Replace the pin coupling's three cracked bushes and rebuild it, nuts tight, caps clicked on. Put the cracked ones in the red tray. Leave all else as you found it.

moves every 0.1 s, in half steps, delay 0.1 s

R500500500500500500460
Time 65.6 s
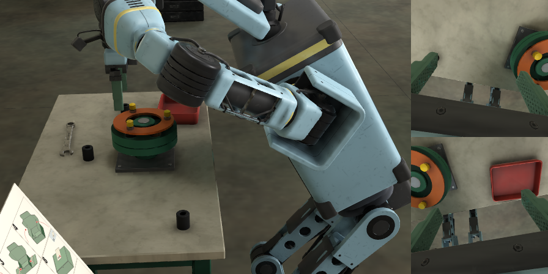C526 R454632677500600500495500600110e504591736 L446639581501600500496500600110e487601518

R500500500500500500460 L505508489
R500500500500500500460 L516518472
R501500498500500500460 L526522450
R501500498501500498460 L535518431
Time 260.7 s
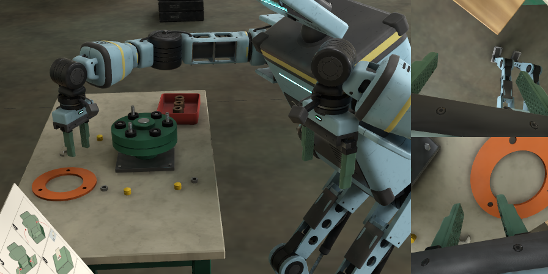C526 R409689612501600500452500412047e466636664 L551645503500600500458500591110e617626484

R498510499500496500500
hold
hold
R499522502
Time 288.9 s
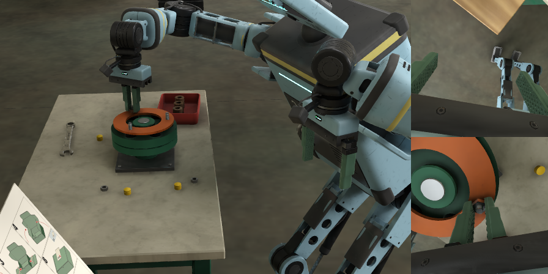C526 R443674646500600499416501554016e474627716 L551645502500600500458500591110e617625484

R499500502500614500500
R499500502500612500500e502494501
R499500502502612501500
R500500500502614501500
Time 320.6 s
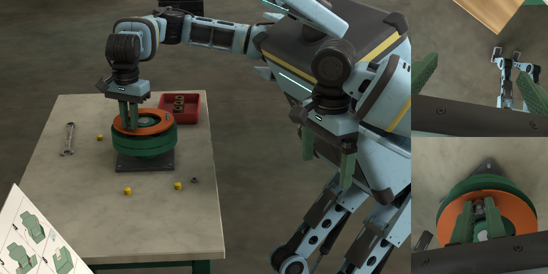C526 R444674618500600500415501553016e467626691 L551645502500600500458500591110e617626484

R502500501502612501500
R502500501502612501500
R502500501502614501500e503488502
R502500501502612501500
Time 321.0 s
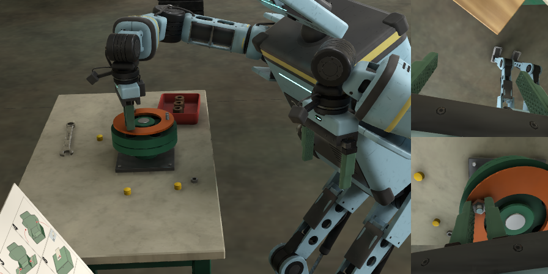C526 R444674618500600499482501598016e467625691 L551645503500600500458500591110e617626484

R502500501502612501500
R502500501502614501500e503488500
R500500500502612501500
R500500500502612501500
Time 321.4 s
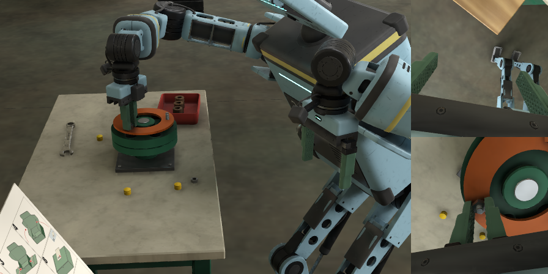C526 R444674618500600499561500579016e468623691 L551645503500600500458500591110e617626484

R500500500502612501500e504484501
R500500500502606501500
R500500500502566501500
R500500500500526500500
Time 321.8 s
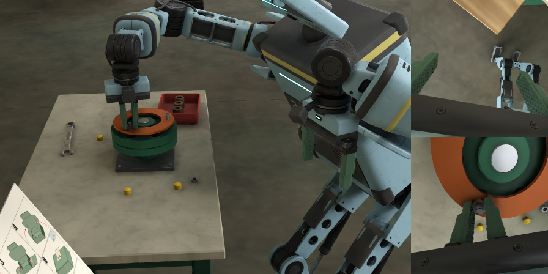C526 R444674618500600500599500514016e468620691 L551645503500600500458500591110e617626484

hold
hold
R500500500500498500510
R500500500500498500509
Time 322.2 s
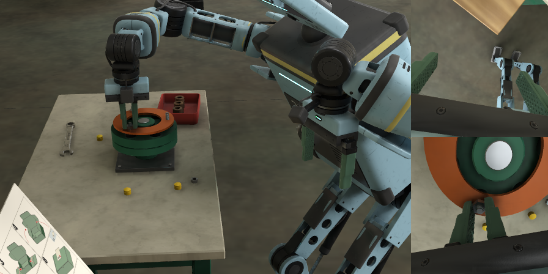C526 R444674618500600500600500509016e468620691 L551645503500600500458500591110e617626484

hold
hold
R500500500500494500500
R500500500500456500500
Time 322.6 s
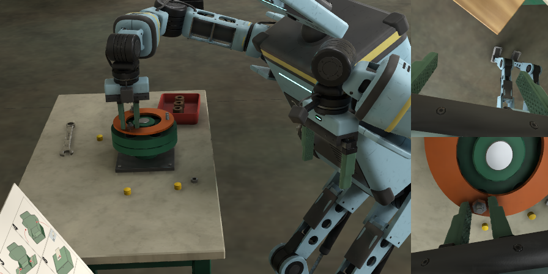C526 R444674618500600500599500510025e468620691 L551645503500600500458500591110e617626484

R500500500500416500500
R500500500500396500500e498506499
R500500500500392500500
R500500500500390500500
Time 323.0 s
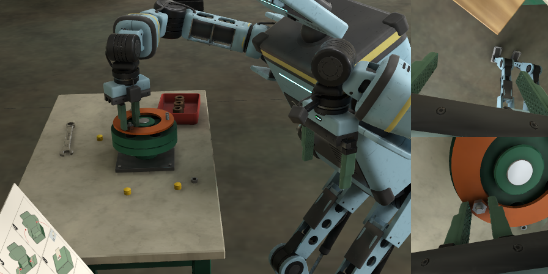C526 R444674618500600500576500565025e468621691 L551645503500600500458500591110e617626484

R500500500500390500500e497510498
R500500500500390500500
R500500500500392500500e498506499
R500502500501392498500
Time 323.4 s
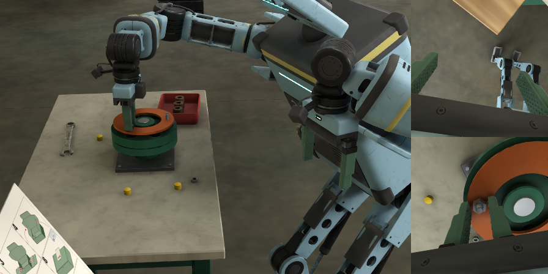C526 R444674618500600499505501600025e467624691 L551645503500600500458500591110e617626484

R500500500501392498500e500502497
R500500500500392500500
R500498500500392500500
R500500500500392500500
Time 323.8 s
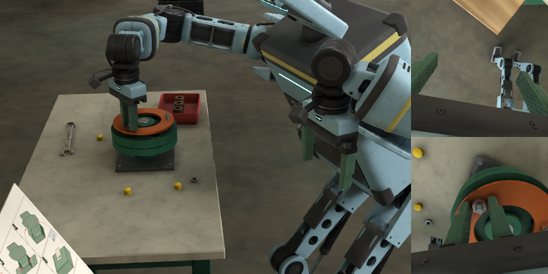C526 R444674618500600500432500573025e467625691 L551645503500600500458500591110e617626484

R500500500500392500500e498506499
R500500500500392500500
R500500500500390500500e500504500
R500502500500390500500
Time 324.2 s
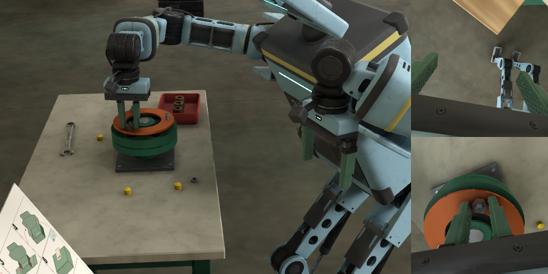C526 R444674618500600499400500501025e467627691 L551645503500600500458500591110e617626484

R500500500500392500500e497504498
R500500500500392500500
R500500500500392500500e498500496
R500500500502392501500
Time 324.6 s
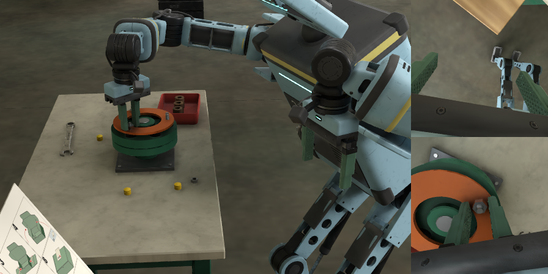C526 R444674618500600499430500429025e467628691 L551645503500600500458500591110e617626484

R500500500500392500500
R500500500500390500500
R500500500500390500500e500502503
R500500500500392500500
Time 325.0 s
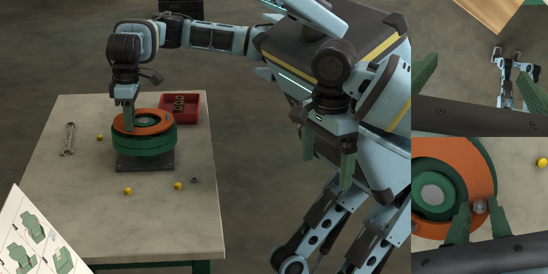C526 R444674618500600500503500400025e466630691 L551645503500600500458500591110e617626484

R500500500500400500500
R500502500500436500500
R500500500500476500500
hold
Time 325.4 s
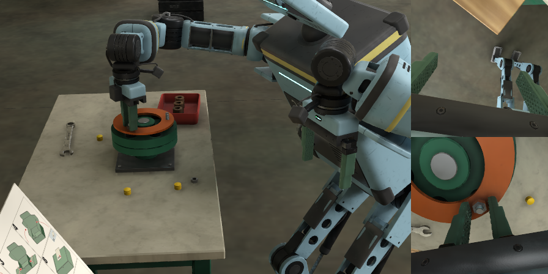C526 R444674618500600499558500418025e466631691 L551645503500600500458500591110e617626484

hold
R500500500500500500483
hold
hold
hold
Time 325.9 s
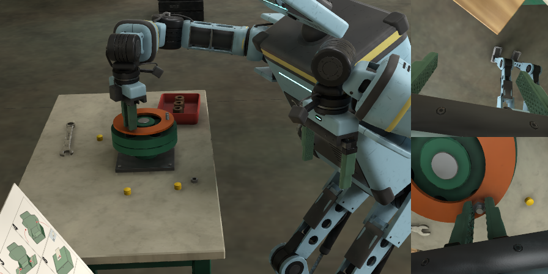C526 R444674618500600499558500419016e466631691 L551645503500600500458500591110e617626484

R500500500500508500500
R500500500500548500500e501492498 Le500502500
R500500500500590500500
R500500500500608500500
